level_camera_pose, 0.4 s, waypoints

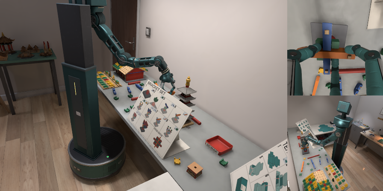R 188 609 1267, -3 100 -3, -100 -3 8, 44, tips 0 -45 154, 30 17 152, -10 6 153. Base. Camera 729, 2 45 89, 100 -5 0
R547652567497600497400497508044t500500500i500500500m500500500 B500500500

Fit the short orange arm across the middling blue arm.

R547652567496600496400496508063t500484500i507504500m496502500
